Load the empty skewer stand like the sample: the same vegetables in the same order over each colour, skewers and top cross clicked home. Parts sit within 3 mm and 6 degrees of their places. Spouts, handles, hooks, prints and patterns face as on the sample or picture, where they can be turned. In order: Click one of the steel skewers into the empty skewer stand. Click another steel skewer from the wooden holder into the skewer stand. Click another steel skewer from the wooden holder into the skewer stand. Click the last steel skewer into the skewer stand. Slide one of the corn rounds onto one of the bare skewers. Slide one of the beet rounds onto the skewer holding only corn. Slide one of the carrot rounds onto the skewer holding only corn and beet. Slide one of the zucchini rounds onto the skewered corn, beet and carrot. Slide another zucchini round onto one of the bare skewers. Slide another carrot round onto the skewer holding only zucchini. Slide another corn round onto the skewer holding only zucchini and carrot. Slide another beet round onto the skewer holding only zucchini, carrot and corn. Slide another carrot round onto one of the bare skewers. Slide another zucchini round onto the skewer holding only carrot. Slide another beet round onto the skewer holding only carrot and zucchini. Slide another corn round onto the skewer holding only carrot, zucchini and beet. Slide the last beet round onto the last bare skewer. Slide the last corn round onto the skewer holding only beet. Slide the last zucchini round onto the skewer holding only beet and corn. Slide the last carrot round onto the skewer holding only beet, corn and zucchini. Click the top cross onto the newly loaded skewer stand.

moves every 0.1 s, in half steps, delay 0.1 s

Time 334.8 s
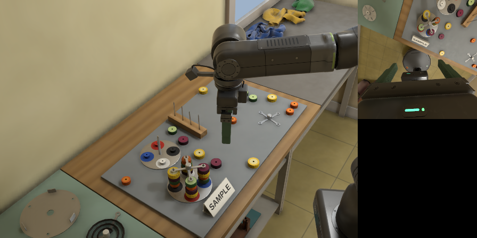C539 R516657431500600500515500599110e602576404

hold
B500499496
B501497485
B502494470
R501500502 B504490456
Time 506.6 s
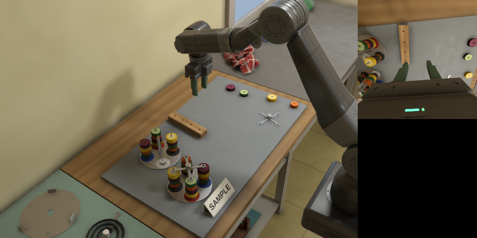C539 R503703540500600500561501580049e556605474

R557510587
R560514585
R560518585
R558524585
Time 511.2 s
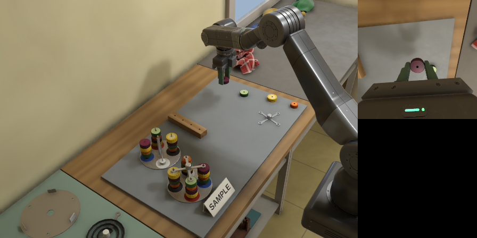C539 R527719576500600500561500579038e562623500

R444468412
R442474411
R442480409
R442484409
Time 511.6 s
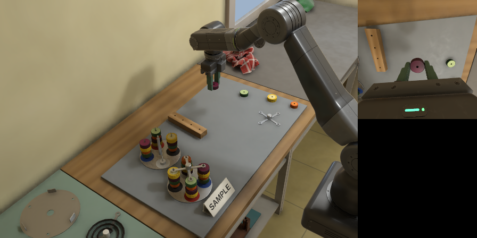C539 R515713557500600500561500579038e558613487

R442486409
R442488409
R442490409
R442490409
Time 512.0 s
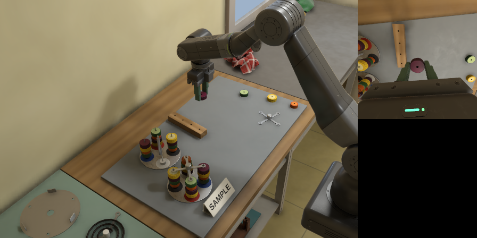C539 R502711537500600500561500579038e554607475

R442494409
R442496409
R442496409
R442496409
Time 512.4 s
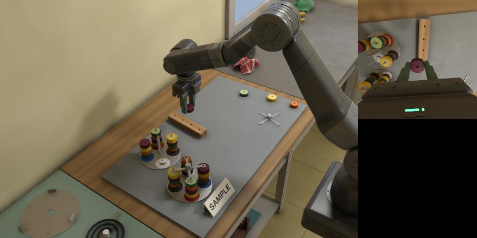C539 R489710517500600500561500579038e550605464

R442498409
R442500409
R444502412
R446504415
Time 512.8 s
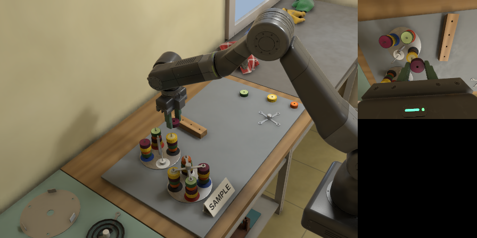C539 R476710497500600500561500579038e544605454

R455508427
R464510442
R478512465
R491512481
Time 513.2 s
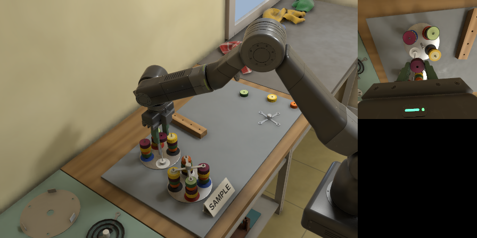C539 R466712482500600500561500580038e539608447

R499508493
hold
hold
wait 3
R503498503
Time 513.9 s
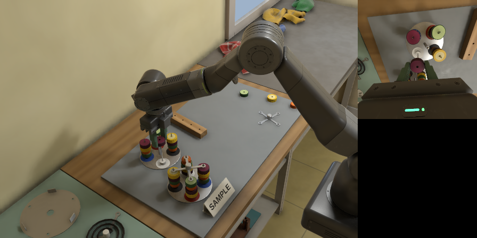C539 R465714481500600500561500579038e538609445

R505498504
hold
hold
hold
R503506499
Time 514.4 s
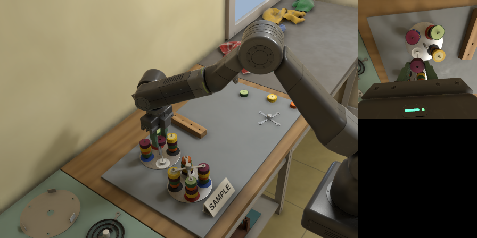C539 R465714481500600500561500579038e538609446

R503514499
R502522501
R502530501
R503546499
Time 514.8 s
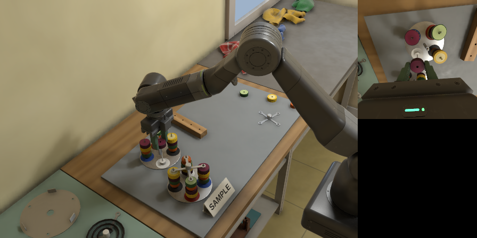C539 R465717481500600500561500579038e537610446

R503562499
R503568499
R503566499
R503550499
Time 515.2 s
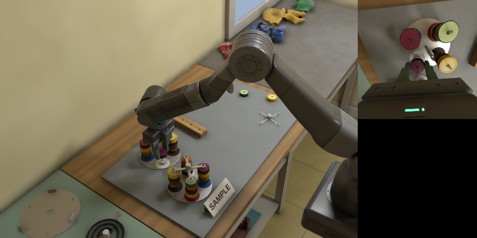C539 R465730481500600500561500579038e532615447

R503530499
R503514499
hold
hold
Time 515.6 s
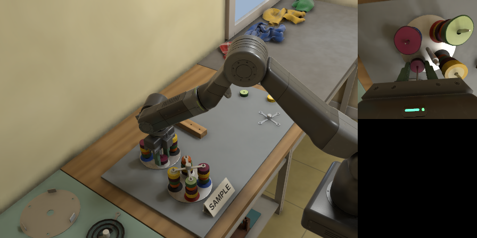C539 R465736481500600500561500579038e529619448

R502500501500500500510
R502500501500500500508
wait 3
R503498499
R503488499
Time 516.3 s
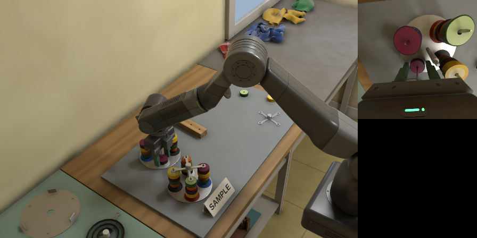C539 R465736481500600500561500580046e529619448

R502472501
R502460501
R502458501
R502470501
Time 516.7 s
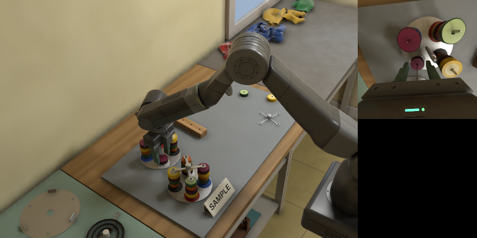C539 R465731481500600500561500580046e531616447

R503486499
hold
hold
R502498501
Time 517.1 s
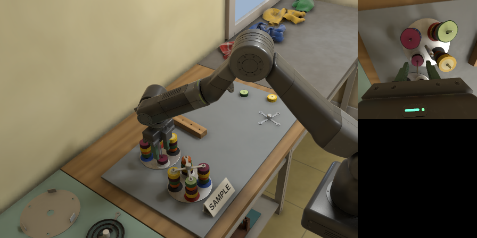C539 R465727481500600500561500579046e533614447

R502488501
R502472501
R510450506
R524428516
R545430532500500500505
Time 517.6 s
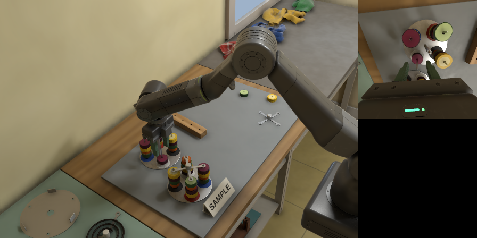C539 R466722481500600500561500580046e535612447

R566450549
R579472561
R582486562
R584494563
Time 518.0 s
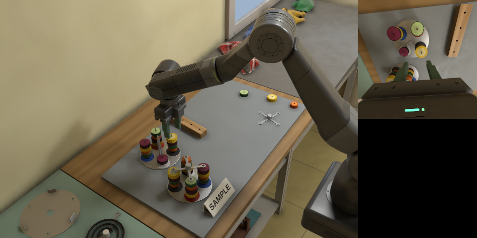C539 R478711491500600500561500579051e546603450

R584496563
R584498563
R584498563
R584500563
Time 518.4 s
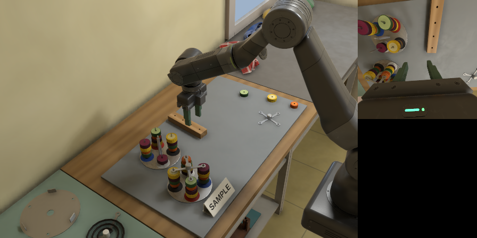C539 R497710505500600500561501580051e555598457

R584500563
R584500563
R584500563
R584502563
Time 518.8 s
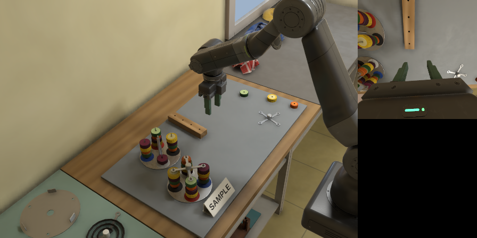C539 R515710519500600500561501580051e563595463

R584504563
R583506560
R583506560
R583508560
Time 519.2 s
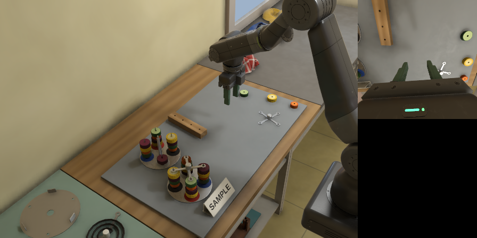C539 R533711534500600500561501580051e570595471

R582510562
R582514562
R583518560
R581520560
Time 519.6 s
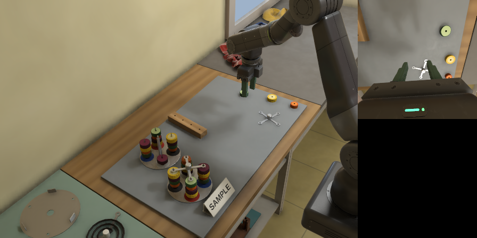C539 R551714548500600499561501580051e577597480

R579526559
R576534557
R569544553
R557550541
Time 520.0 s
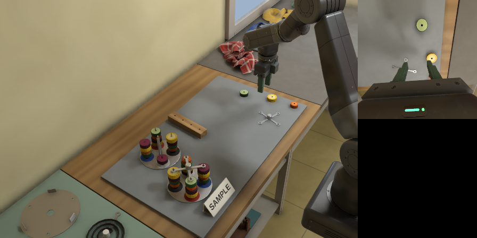C539 R569720561500600499561501580051e583602491

R539554527
R521546513
R507532503
R501516498
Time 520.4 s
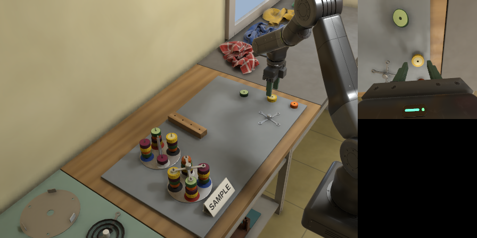C539 R578732568500600499561501580051e586610500

hold
hold
hold
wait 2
R498498495
